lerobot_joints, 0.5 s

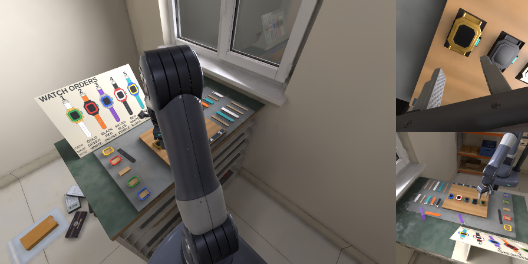R joints 19 35 91 0 54 -64, 474 -146 929, 0 0 -100, 71 -71 0, 52. Torso joints 503. Base. Head -43 46. Camera -1 98 1530, 50 -48 -72, -69 -73 0
{"j1.pos": 19.4, "j2.pos": 34.9, "j3.pos": 90.9, "j4.pos": -0.2, "j5.pos": 54.3, "j6.pos": -64.3, "grip.pos": 48, "t1.pos": 503.2, "forward.pos": 0.0, "left.pos": 0.0, "turn_left.pos": 0.0, "pan.pos": -43.5, "tilt.pos": 46.3}

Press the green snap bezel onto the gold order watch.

{"j1.pos": 1.7, "j2.pos": 28.0, "j3.pos": 102.4, "j4.pos": 0.2, "j5.pos": 49.9, "j6.pos": -82.1, "grip.pos": 48, "t1.pos": 503.2, "forward.pos": 0.0, "left.pos": 0.0, "turn_left.pos": 0.0, "pan.pos": -43.5, "tilt.pos": 46.3}
